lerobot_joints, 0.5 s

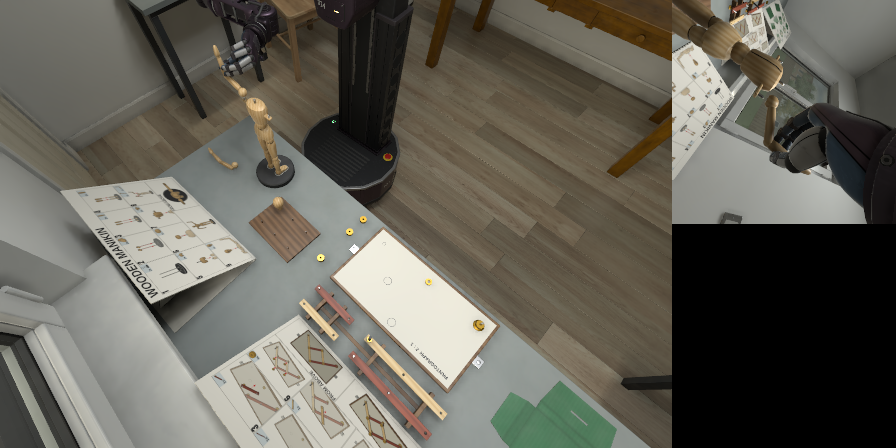R joints 81 29 -91 126 -13 -73 11, 541 34 1054, 97 -22 -6, 22 96 18, 8, tips 13 28 105, 20 49 106, 5 48 105, -9 36 47, -18 35 43. Torso joints 597. Base. Camera 888 729 1606, -33 -32 -89, -67 74 -2
{"j1.pos": 81.0, "j2.pos": 28.6, "j3.pos": -90.6, "j4.pos": 125.7, "j5.pos": -12.8, "j6.pos": -73.2, "j7.pos": 11.0, "grip.pos": 10, "thumb_x.pos": 13.3, "thumb_y.pos": 27.7, "thumb_z.pos": 104.5, "index_x.pos": 20.3, "index_y.pos": 49.3, "index_z.pos": 105.6, "middle_x.pos": 4.8, "middle_y.pos": 48.2, "middle_z.pos": 104.8, "ring_x.pos": -8.7, "ring_y.pos": 36.1, "ring_z.pos": 46.7, "little_x.pos": -18.3, "little_y.pos": 35.0, "little_z.pos": 42.9, "t1.pos": 597.1, "forward.pos": 0.0, "left.pos": 0.0, "turn_left.pos": 0.0}

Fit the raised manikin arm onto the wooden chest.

{"j1.pos": 79.9, "j2.pos": 28.1, "j3.pos": -91.1, "j4.pos": 125.5, "j5.pos": -14.0, "j6.pos": -74.7, "j7.pos": 10.9, "grip.pos": 0, "thumb_x.pos": 14.6, "thumb_y.pos": 36.8, "thumb_z.pos": 102.1, "index_x.pos": 19.6, "index_y.pos": 44.7, "index_z.pos": 104.2, "middle_x.pos": 4.9, "middle_y.pos": 44.1, "middle_z.pos": 103.0, "ring_x.pos": -9.0, "ring_y.pos": 35.5, "ring_z.pos": 47.1, "little_x.pos": -17.7, "little_y.pos": 34.2, "little_z.pos": 43.7, "t1.pos": 597.1, "forward.pos": 0.0, "left.pos": 0.2, "turn_left.pos": 0.0}
